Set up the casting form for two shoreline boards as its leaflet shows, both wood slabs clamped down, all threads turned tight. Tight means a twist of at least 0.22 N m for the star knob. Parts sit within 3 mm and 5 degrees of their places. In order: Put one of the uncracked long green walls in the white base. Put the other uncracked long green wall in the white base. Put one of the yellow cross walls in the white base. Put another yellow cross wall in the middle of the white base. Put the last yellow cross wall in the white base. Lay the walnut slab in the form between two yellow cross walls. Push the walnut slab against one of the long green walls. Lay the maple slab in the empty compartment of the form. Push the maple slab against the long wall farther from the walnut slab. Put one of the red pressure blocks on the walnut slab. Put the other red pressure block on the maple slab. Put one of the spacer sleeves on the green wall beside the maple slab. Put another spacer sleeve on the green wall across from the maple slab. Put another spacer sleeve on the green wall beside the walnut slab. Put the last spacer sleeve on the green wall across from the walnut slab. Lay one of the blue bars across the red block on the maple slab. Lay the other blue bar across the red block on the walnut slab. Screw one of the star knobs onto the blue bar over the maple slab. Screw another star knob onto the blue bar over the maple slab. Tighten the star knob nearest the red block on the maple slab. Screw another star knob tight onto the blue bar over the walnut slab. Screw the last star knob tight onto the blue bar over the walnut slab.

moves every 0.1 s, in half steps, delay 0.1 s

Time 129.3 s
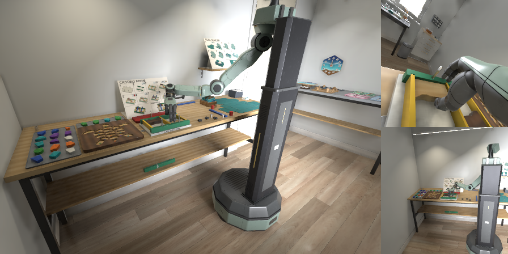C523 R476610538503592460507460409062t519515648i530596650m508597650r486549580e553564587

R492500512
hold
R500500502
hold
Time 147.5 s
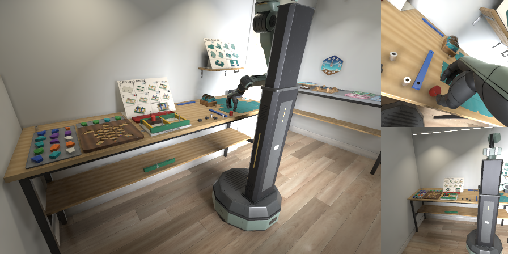C523 R589607602507599507462496592043t519525648i531587650m508587650r486549579e671542620

R498516498t500503500i500496500m500497500
R498534498t500505500i500495500m500495500
R498534498i500495500
R500524498t500504500i500495500m500495500
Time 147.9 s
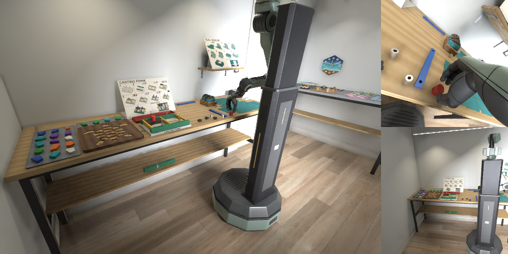C523 R589612602507599508462496592036t519529648i531584650m508584650r486549579e671543619

R500516498t500503500i500495500m500495500
R500510500t500503500i500495500
Rt500504500i500494500m500495500
R500500500t500504500i500494500m500495500
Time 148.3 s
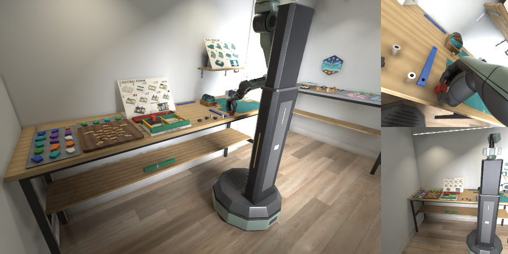C523 R589615602507599508462496592026t519532649i531578650m508578650r486549579e670543619

Rt500499500i500499500m500495500
Rt501503499i499498499m500499499
Rt501510497i499496498m499498498r500500498
R498498498t501515496i499494498m499497498r500500496
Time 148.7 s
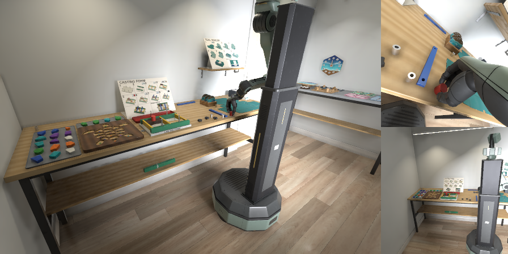C523 R589615602507599507462496592024t519532649i531575650m508575650r486549579e670543619

R491482496500498500500t501514497m500496498
R479464488500492500500i499493498m500495498r500500497
R454462472500480500500r500500497
R426468457500470500500r500500497
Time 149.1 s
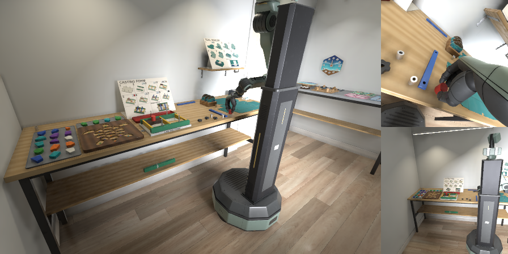C523 R585610599506600508457496590022t519535648i531576650m508576649r486549575e669544618

R413478452500466500500t501513497r500501497
R410488448500464502500t501514496i499492498m500494498r500501497
R410494448500464502500r500501497
R410494448500464500500r500501497
